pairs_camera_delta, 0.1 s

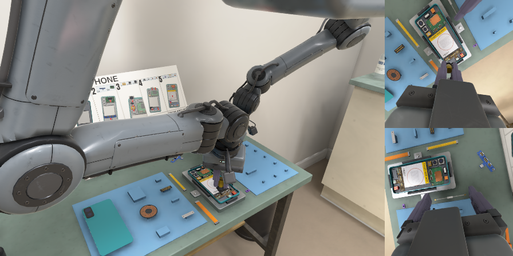R 76 98 855, -45 88 15, -56 -41 72, 94. L 76 139 686, 1 73 68, 98 12 -14, 14. Base. Camera 521, 4 -88 -47

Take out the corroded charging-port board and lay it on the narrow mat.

R: position x=+0 y=-3 z=-8 rotation rx=+0.0 ry=+0.4 rz=+0.3 grip=-40 | L: position x=-30 y=+7 z=-15 rotation rx=+0.0 ry=+0.0 rz=-0.1 grip=-14
